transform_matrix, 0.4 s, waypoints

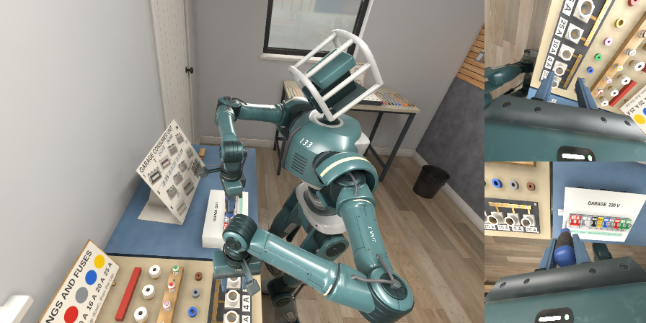R 374 122 234, 0 0 -100, 12 -99 0, 29. L 393 377 196, 2 0 -100, 100 -1 2, 42. Base. Camera 473 730 847, -17 -80 -58, -98 17 6
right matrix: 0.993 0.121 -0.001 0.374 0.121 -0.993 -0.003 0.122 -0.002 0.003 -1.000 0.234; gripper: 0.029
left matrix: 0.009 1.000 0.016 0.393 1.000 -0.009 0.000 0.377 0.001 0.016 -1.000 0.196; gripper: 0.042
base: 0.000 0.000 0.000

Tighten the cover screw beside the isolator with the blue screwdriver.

right matrix: 0.504 0.864 0.000 0.371 0.864 -0.504 0.004 0.124 0.003 -0.002 -1.000 0.234; gripper: 0.000
